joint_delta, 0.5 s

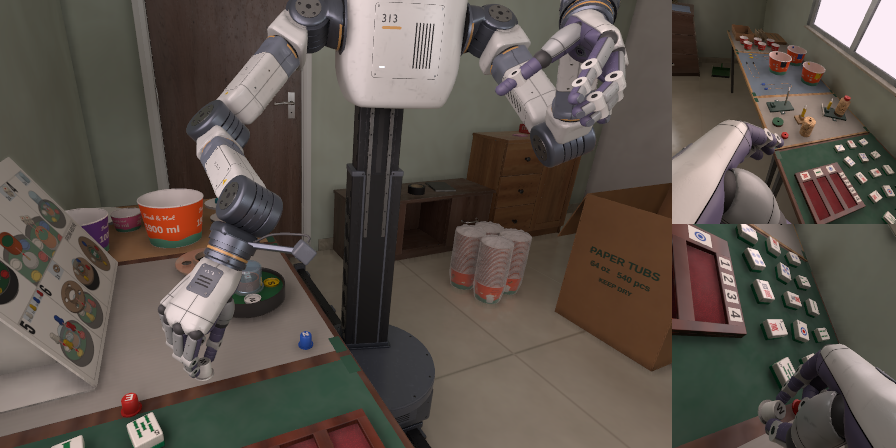R joints 35 36 -43 69 13 -65 54, 632 -402 825, -8 -16 -98, 87 -48 1, 6, tips 15 31 125, 16 61 125, 6 44 68, -10 41 60, -21 40 54. L joints 46 13 -25 105 35 -83 69, 625 17 1183, 11 -73 -67, -98 -19 5, 96, tips 15 12 123, 21 -106 124, 4 -106 125, -13 -107 122, -28 -104 102. Torso joints 801. Base. Camera 1078 -285 1200, -92 13 -36, 13 99 3

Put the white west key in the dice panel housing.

R346568536771447300682494t500506499i501494498m500501499r499501499l500500500 L501500500501500499501500 B500500500
